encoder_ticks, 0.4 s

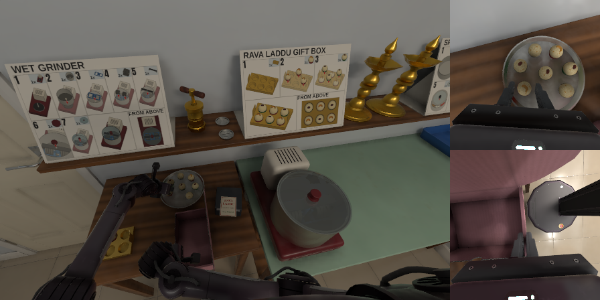R joints 11 -5 -74 81 26 -101 134, 273 108 873, 1 -21 -98, -100 -4 0, 5. L joints 22 17 -18 64 -34 -44 29, 626 201 860, 46 -17 -87, -34 -94 0, 43. Torso joints 889. Base. Head -9 46. Camera 135 -10 1601, 69 -11 -72, -15 -99 0
2174,1987,1209,2966,2344,896,3578,5,2301,2247,1843,2771,1664,1551,2374,43,889,0,0,2048,1949,2570

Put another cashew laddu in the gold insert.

2174,1987,1209,2966,2344,895,3578,0,2317,2233,1816,2691,1713,1605,2337,50,889,0,0,2048,1950,2570
